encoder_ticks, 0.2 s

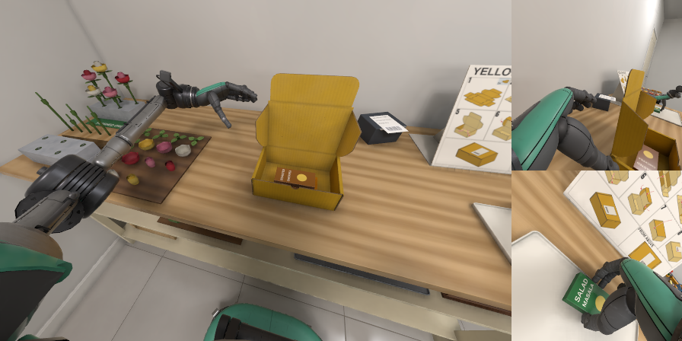R joints 82 86 -85 71 100 -41 -24, 506 -630 865, 0 -13 -99, 100 4 0, 51, tips 15 14 125, 24 81 125, 6 79 125, -10 41 66, -21 39 60. L joints 65 42 -38 59 133 -74 -28, 607 192 1028, -25 -83 -50, -76 49 -43, 96, tips 15 12 123, 21 -106 124, 4 -106 126, -13 -107 122, -28 -103 103. Torso joints 223. Base. Camera 147 21 1274, 66 19 -72, 24 -97 -4
2976,3029,1075,2860,3188,1583,1778,51,15,14,125,24,81,125,6,79,125,-10,41,66,-21,39,60,2790,2523,1615,2721,3565,1212,1726,96,15,12,123,21,-106,124,4,-106,126,-13,-107,122,-28,-103,103,223,0,0,2048

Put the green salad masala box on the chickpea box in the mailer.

2976,3029,1076,2860,3187,1582,1779,33,15,25,124,24,74,125,6,75,124,-10,41,63,-20,39,57,2790,2523,1615,2722,3565,1212,1726,96,15,13,123,21,-106,125,4,-106,126,-13,-107,121,-28,-104,102,223,0,0,2048
